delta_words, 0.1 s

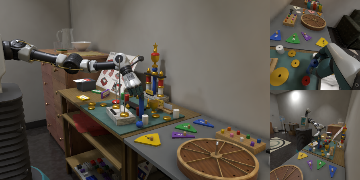R 35 366 1191, 35 93 9, 25 0 -97, 11, tips 15 27 124, 16 62 126, 6 44 73, -10 40 64, -21 39 58. Base. Camera 1210, 0 27 96, 100 0 0

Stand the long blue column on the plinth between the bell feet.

R right 1 up 16 away 1 close 11t502521493i502482493m500500497r500500497l501500499 B500500500
